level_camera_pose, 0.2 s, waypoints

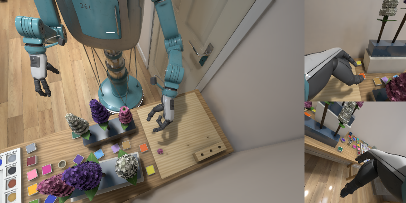R -387 590 364, 0 100 0, -7 0 -100, 96, tips 15 -12 123, 21 106 124, 4 106 125. L 59 594 189, -59 73 -34, -50 -1 86, 21, tips 15 -21 124, 15 -72 125, 6 -43 74. Base. Camera 761, 9 89 44, 100 -10 0
R403647341500600500493500400096t500500500i500500500m500500500 L515649297441573466450499586021t500500500i500500500m500500500 B500500500

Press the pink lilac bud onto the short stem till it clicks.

L523656291443574466449500586021i500501500
